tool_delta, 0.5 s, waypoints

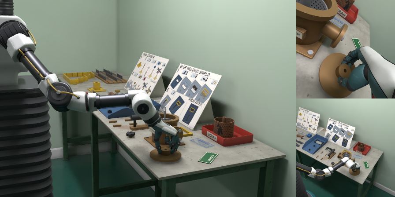R 80 544 1346, 0 100 0, 95 0 30, 30, tips 15 23 124, 24 68 125, 5 68 125, -10 40 59, -21 40 54. Base. Camera 577, 0 24 97, 100 -2 0

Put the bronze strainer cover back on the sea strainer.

R500501466500500500485t504537486i497480494m500482492r500501498l500502497 B500500500
